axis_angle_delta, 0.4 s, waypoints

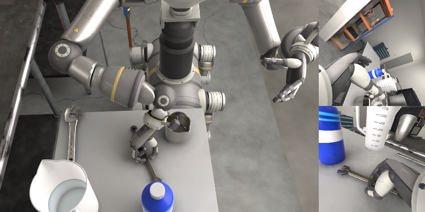R 656 -147 4, 48 16 -86, 35 -94 1, 3, tips 15 26 91, 16 47 93, 5 38 53, -8 36 47, -18 35 43. L 562 180 268, 26 -96 8, -92 -22 33, 81, tips 13 10 103, 18 -89 104, 3 -89 105, -11 -90 102, -24 -88 86. Camera 1018 -126 858, -55 3 -84, 4 100 0

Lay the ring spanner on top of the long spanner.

right position: 0.0 0.0 -0.2; rotation: -0.30 0.94 0.15 0.1; gripper: 1.3; thumb: -0.1 -0.8 0.0; index: -0.1 1.0 -0.1; middle: 0.0 -0.1 0.3; ring: 0.0 0.0 0.1; little: 0.0 -0.1 0.2
left position: 0.0 0.0 0.1; rotation: -0.21 -0.97 -0.16 0.1
